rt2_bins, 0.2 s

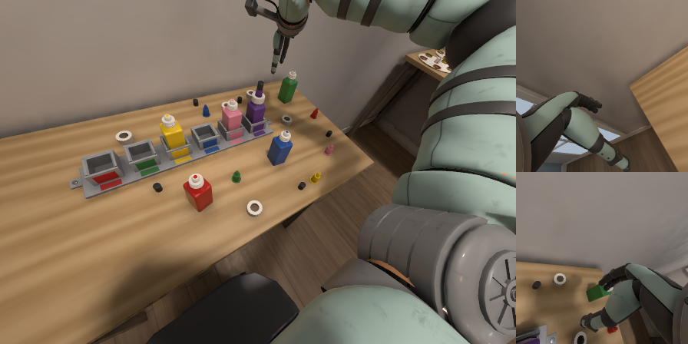R 608 -409 168, 0 1 -100, 66 -75 -1, 56, tips 13 5 105, 18 74 106, 3 74 105. L 441 388 285, 0 1 -100, -95 -30 0, 81, tips 13 10 103, 18 -89 104, 3 -90 105. Base. Camera 216 -46 407, 38 -41 -83, -53 -83 17

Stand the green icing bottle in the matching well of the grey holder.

0 134 107 123 127 128 101 76 128 128 128 128 128 128 128 128 128 128 128 128 128 128 128 0 128 128 128 128 128 128 128 128 128 128 128 128
